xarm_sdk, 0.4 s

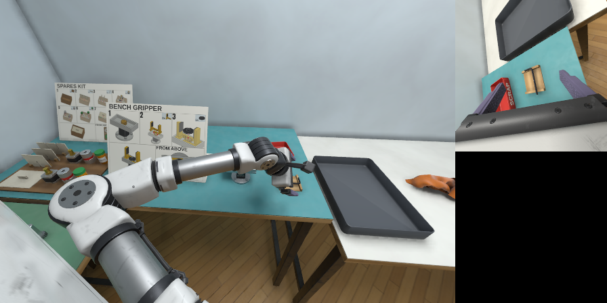R 718 50 965, 61 -36 -71, -79 -35 -50, 110. Base. Camera 246 41 1389, 70 38 -61, 48 -88 0
arm.set_servo_cartesian([718.4, 49.9, 965.0, -144.6, -29.8, -85.7])
arm.set_gripper_position(850)
base.move(0.0, 0.0, 0.0)

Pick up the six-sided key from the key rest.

arm.set_servo_cartesian([738.9, 59.0, 924.3, -144.1, -29.5, -85.5])
arm.set_gripper_position(465)
